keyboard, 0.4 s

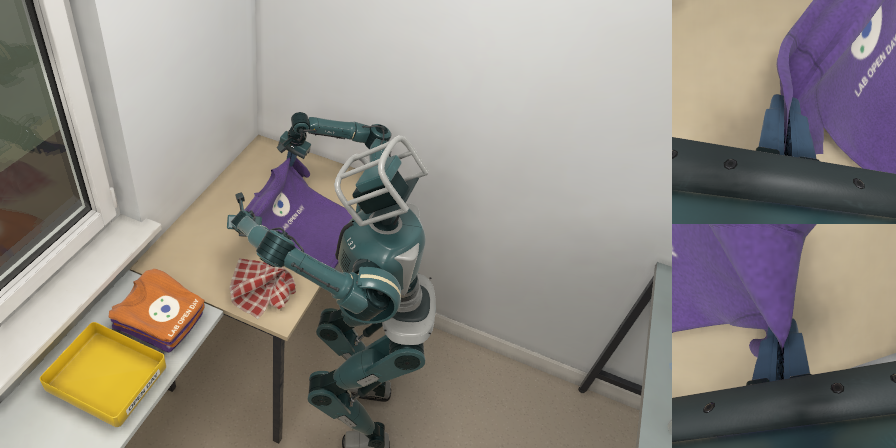R -65 1500 1841, -15 98 13, -89 -20 41, 3. L -203 1514 1509, -6 72 69, 100 5 3, 3. Base. Camera 1649, 5 70 71, 100 -7 0

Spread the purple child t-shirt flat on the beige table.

R> a32 f33 w16 k1 l3 z3 L> a29 f28 w13 z2
